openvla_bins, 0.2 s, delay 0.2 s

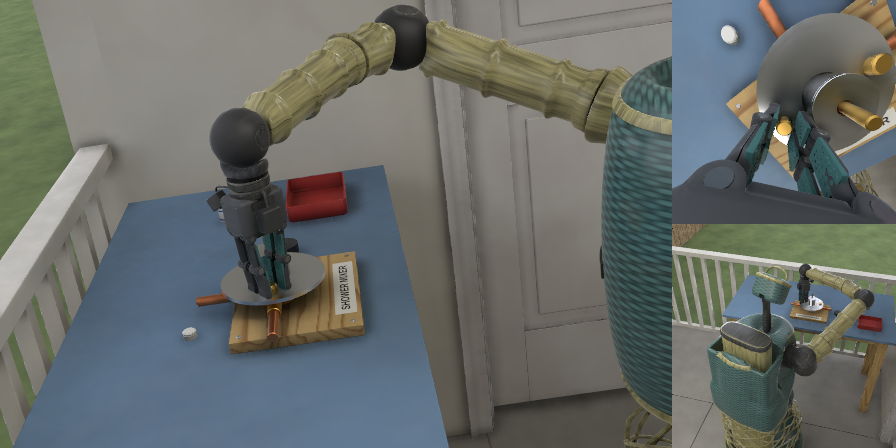R -104 85 1411, 15 91 40, 77 -36 53, 23. Base. Camera 702, -15 -91 -39

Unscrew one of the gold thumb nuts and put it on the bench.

129 128 128 140 202 161 52 128 128 128
